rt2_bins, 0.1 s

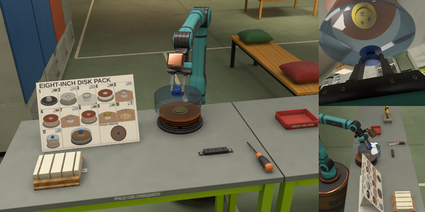R 625 -43 196, 56 -4 -83, 7 100 0, 39. Base. Camera 1937 138 814, -87 -18 -47, -18 98 -3

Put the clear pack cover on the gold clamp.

0 123 129 126 128 128 128 254 128 128 128
